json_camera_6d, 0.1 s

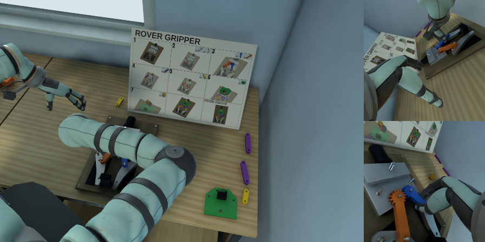R -181 107 853, -3 60 80, 98 -12 13, 15, tips 13 25 105, 17 53 105, 3 53 105. L -360 -41 845, -4 62 78, -100 4 -7, 81, tips 13 10 103, 18 -89 104, 3 -90 105. Base. Camera 785, 4 -63 -78
{"right": {"position": [-0.181, 0.107, 0.853], "rotation": [-0.173, -0.789, 0.589, 0.984, -0.118, 0.131], "gripper": 0.015, "thumb": [0.013, 0.025, 0.105], "index": [0.017, 0.053, 0.105], "middle": [0.003, 0.053, 0.105]}, "left": {"position": [-0.360, -0.041, 0.845], "rotation": [0.075, 0.780, -0.621, -0.997, 0.037, -0.074], "gripper": 0.081, "thumb": [0.013, 0.010, 0.103], "index": [0.018, -0.089, 0.104], "middle": [0.003, -0.090, 0.105]}, "base": [0.000, 0.000, 0.000]}

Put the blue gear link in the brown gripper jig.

{"right": {"position": [-0.179, 0.093, 0.836], "rotation": [-0.148, -0.794, 0.589, 0.988, -0.097, 0.117], "gripper": 0.020, "thumb": [0.013, 0.022, 0.105], "index": [0.017, 0.055, 0.105], "middle": [0.003, 0.055, 0.105]}, "left": {"position": [-0.360, -0.041, 0.845], "rotation": [0.075, 0.781, -0.620, -0.997, 0.036, -0.075], "gripper": 0.081, "thumb": [0.013, 0.010, 0.103], "index": [0.018, -0.089, 0.104], "middle": [0.003, -0.089, 0.105]}, "base": [0.000, 0.000, 0.000]}
